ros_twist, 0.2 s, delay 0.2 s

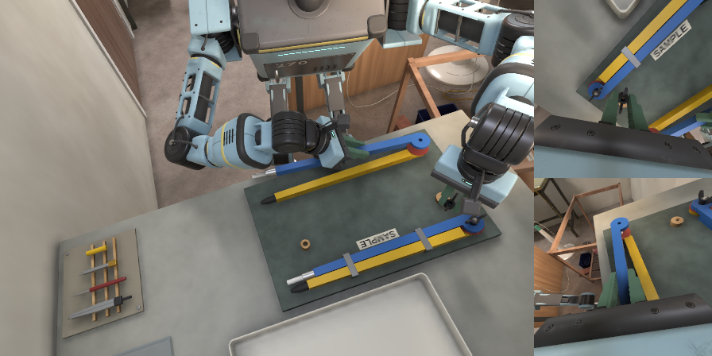R 464 86 54, -12 79 -60, 99 15 0, 18. L 641 221 104, 0 -2 -100, -68 -74 1, 17. Base. Camera 929 -73 727, -52 -8 -85, 4 99 -12

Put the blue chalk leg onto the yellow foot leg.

right_twist: {linear: {x: 0.002, y: -0.001, z: -0.045}, angular: {x: 0.00, y: 0.00, z: 0.00}}
right_gripper: {position: 0.000}
left_twist: {linear: {x: 0.000, y: 0.000, z: 0.000}, angular: {x: 0.00, y: 0.00, z: 0.00}}
left_gripper: {position: 0.000}
cmd_vel: {linear: {x: 0.000, y: 0.000}, angular: {z: 0.00}}
